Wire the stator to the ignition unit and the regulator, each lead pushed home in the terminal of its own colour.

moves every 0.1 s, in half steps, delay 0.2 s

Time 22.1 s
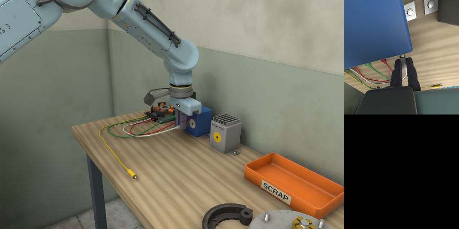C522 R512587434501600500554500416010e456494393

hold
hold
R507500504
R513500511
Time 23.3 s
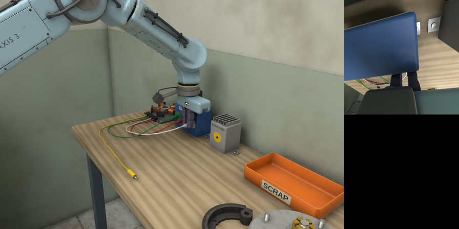C522 R517587438499600499556500417010e459500395

hold
R504500501
R498500499
R497500497
hold
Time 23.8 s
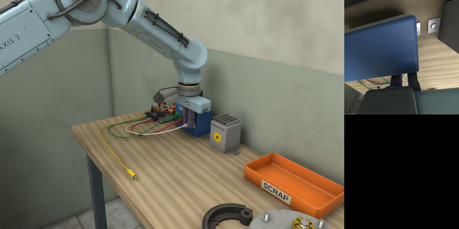C522 R517587438499600500556500417010e459499395

hold
R500500500
hold
hold
hold
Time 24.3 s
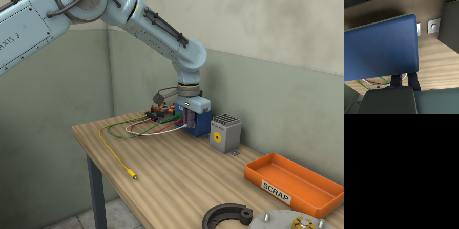C522 R517587438500600500557500418010e459499395

R499500498500500500511
hold
hold
hold
R498492501
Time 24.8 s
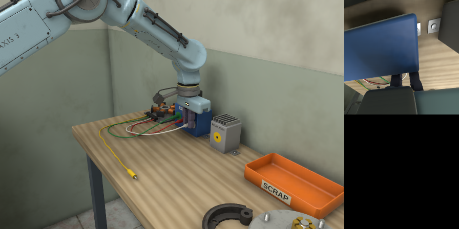C522 R517587438500600500557500418021e459499395

R492474500
R479458491500506500500
R462452467500520500500
R449458441500536500500
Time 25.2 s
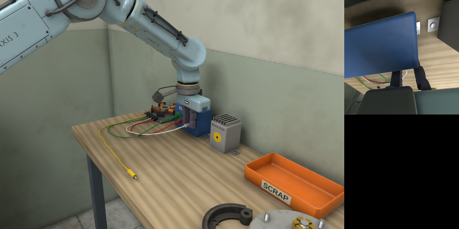C522 R516584437500600500556500417021e456495393

R445474426500552500500
R445488418500564500500
R447496417500568500500
R448502415500568500500
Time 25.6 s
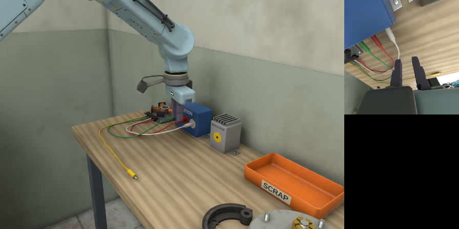C522 R505576424500600500528500404021e446480387

R450506414501568502500
R449510412501570502500
R452516414500568500500
R454522421500568500500
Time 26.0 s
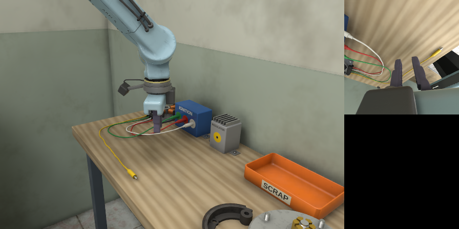C522 R494577405500600500477500403021e437471381

R461528432500568500500
R471530446500562500500
R483526469499548502500
R494520487499532502500
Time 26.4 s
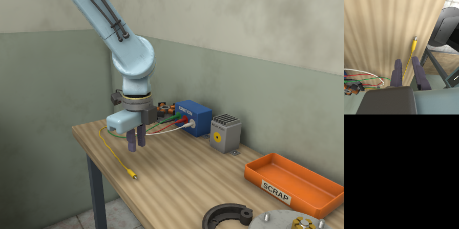C522 R485582389501600500432501427021e434468379

R497512497500516500500
hold
hold
hold
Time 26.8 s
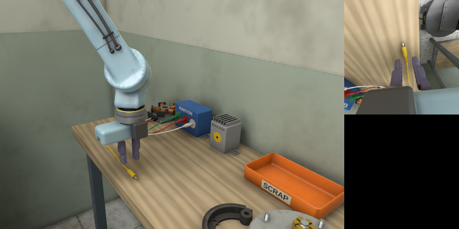C522 R483586386500600500418500443021e435469381

hold
R502512499
R502526501
R501538502
